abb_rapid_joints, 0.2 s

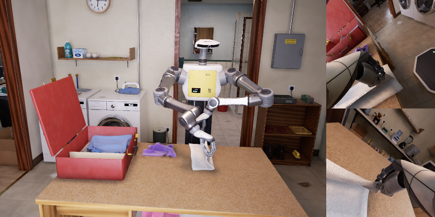R joints 72 25 -67 59 100 -46 -44, 788 9 97, 13 9 -99, 21 97 12, 0, tips 19 51 131, 28 63 136, 6 60 135, -11 55 131. L joints 67 42 -84 130 59 -58 19, 435 -10 95, -2 17 -98, -6 98 17, 0, tips 19 -52 131, 25 -60 135, 5 -58 134, -11 -50 129. Torso joints 749. Base. Camera 2141 -136 729, -96 -8 -27, -9 100 1
T_ROB_R: MoveAbsJ [71.6,25.3,-66.9,59.3,99.7,-45.7,-44.2], vmax, fine, tool0;
T_ROB_R: g_MoveTo 0.0;
T_ROB_R: Set_thumb [18.8,50.7,131.4];
T_ROB_R: Set_index [28.1,63.4,135.8];
T_ROB_R: Set_middle [6.2,59.6,134.7];
T_ROB_R: Set_ring [-11.4,55.2,131.5];
T_ROB_L: MoveAbsJ [66.9,41.9,-84.0,130.4,58.9,-57.9,19.1], vmax, fine, tool0;
T_ROB_L: g_MoveTo 0.0;
T_ROB_L: Set_thumb [19.0,-51.8,131.4];
T_ROB_L: Set_index [25.5,-60.1,135.4];
T_ROB_L: Set_middle [5.2,-58.0,133.8];
T_ROB_L: Set_ring [-11.0,-49.6,128.9];
Set_torso [748.8];
Set_base [0.0,0.0,0.0];

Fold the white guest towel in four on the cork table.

T_ROB_R: MoveAbsJ [70.3,26.0,-66.3,59.8,99.9,-44.9,-45.7], vmax, fine, tool0;
T_ROB_R: Set_thumb [22.8,82.5,111.4];
T_ROB_R: Set_index [20.9,38.8,124.6];
T_ROB_R: Set_middle [5.2,47.4,128.6];
T_ROB_R: Set_ring [-11.4,55.1,131.5];
T_ROB_L: MoveAbsJ [67.3,39.5,-84.9,128.7,58.6,-59.1,19.8], vmax, fine, tool0;
T_ROB_L: Set_thumb [22.9,-82.9,112.1];
T_ROB_L: Set_index [20.6,-36.0,123.4];
T_ROB_L: Set_middle [5.4,-48.7,129.0];
T_ROB_L: Set_ring [-11.0,-49.1,128.6];
Set_base [-0.1,-0.1,0.0];
